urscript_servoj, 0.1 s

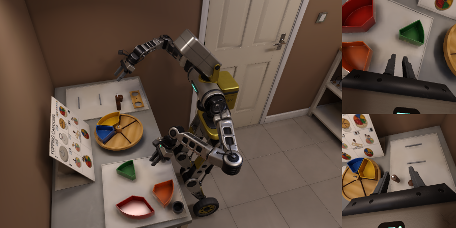R joints 105 71 -88 118 -109 66 44, 512 -284 236, 71 9 -70, 13 -99 0, 52. L joints 63 80 -66 136 -127 75 65, 418 301 102, 57 6 -82, 10 -99 -1, 19. Torso joints 418. Base. Camera 579 1116 1188, -21 -71 -68, -97 26 3
servoj([1.8248, 1.2463, -1.5422, 2.0585, -1.9033, 1.1604, 0.7658]) # right
rq_move(134) # right
servoj([1.1060, 1.3944, -1.1603, 2.3693, -2.2122, 1.3081, 1.1275]) # left
rq_move(211) # left
set_torso([0.418])
set_base([0.000, 0.000, 0.0000])

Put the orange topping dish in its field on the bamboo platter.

servoj([1.8250, 1.2458, -1.5424, 2.0585, -1.9042, 1.1617, 0.7666]) # right
servoj([1.0475, 1.6093, -1.1682, 2.3636, -2.1616, 1.1065, 1.0134]) # left
set_base([0.000, 0.000, 0.0002])
